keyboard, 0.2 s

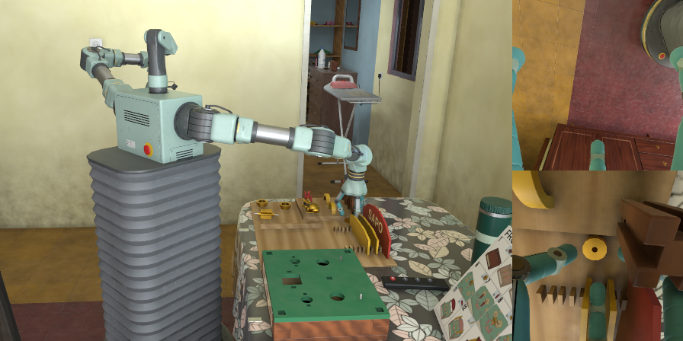R 373 691 1621, -4 100 5, 93 6 -37, 47, tips 0 -31 146, 27 16 147, -27 16 147. L -465 400 2140, 0 100 0, 73 0 -68, 142, tips 0 82 147, 71 -41 147, -71 -41 147. Base. Camera 737, 0 30 95, 100 -1 0

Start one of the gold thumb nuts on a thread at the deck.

R> f11
